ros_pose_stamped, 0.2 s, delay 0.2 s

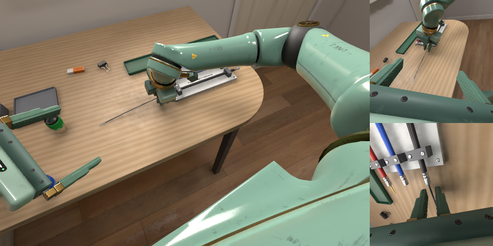R 546 -185 827, 38 2 -92, -92 12 -38, 16. L 399 47 998, 38 -80 -46, -88 -17 -43, 110. Camera 150 -38 1300, 46 -29 -84, -54 -84 0
right_pose: {position: {x: 0.5461, y: -0.1854, z: 0.8267}, orientation: {x: -0.652, y: 0.732, z: -0.120, w: 0.154}}
right_gripper: {position: 0.0161}
left_pose: {position: {x: 0.3992, y: 0.0467, z: 0.9975}, orientation: {x: 0.582, y: -0.624, z: 0.496, w: 0.158}}
left_gripper: {position: 0.1100}

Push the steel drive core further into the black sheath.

right_pose: {position: {x: 0.5505, y: -0.1491, z: 0.8228}, orientation: {x: -0.653, y: 0.731, z: -0.120, w: 0.155}}
left_pose: {position: {x: 0.3992, y: 0.0471, z: 0.9974}, orientation: {x: 0.583, y: -0.624, z: 0.496, w: 0.159}}
